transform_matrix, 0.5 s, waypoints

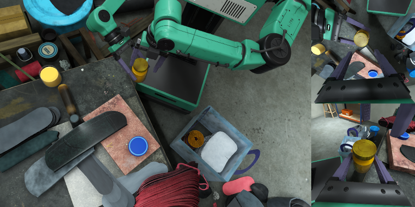R 359 -167 74, 31 81 -50, 93 -36 -1, 62. L 383 -154 173, 12 -10 -99, -19 97 -12, 71. Camera 746 -107 832, -36 5 -93, -33 93 17
right matrix: 0.186 0.932 0.310 0.359 0.465 -0.362 0.808 -0.167 0.866 -0.006 -0.501 0.074; gripper: 0.062
left matrix: -0.974 -0.193 0.120 0.383 -0.205 0.974 -0.097 -0.154 -0.098 -0.119 -0.988 0.173; gripper: 0.071

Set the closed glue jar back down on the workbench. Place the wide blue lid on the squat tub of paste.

right matrix: 0.188 0.930 0.315 0.406 0.464 -0.367 0.806 -0.224 0.866 -0.006 -0.501 0.074; gripper: 0.052
left matrix: -0.552 -0.732 0.400 0.456 -0.833 0.459 -0.309 -0.128 0.043 -0.503 -0.863 0.173; gripper: 0.079
